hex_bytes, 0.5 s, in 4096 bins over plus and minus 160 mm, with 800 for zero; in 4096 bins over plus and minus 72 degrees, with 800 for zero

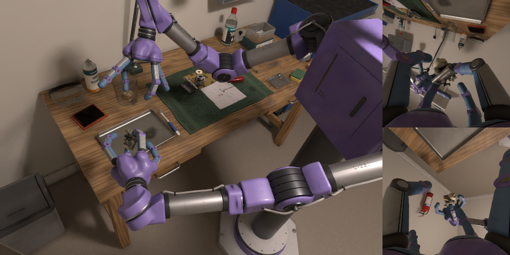R -125 649 726, -13 83 -54, 74 -28 -61, 93, tips 0 -61 179, 146 0 157, 0 52 179, -146 0 158. L -125 723 558, -21 19 96, -40 88 -26, 38, tips 0 27 176, 60 0 179, -2 -30 178, -59 0 178. Camera 993, 8 75 66, 99 -10 0

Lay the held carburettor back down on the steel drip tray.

65CAD6A717B37586D0A378008877E67F27FF8048007747DD814800811800800800800800800E1B800800800800800800800800800800800800
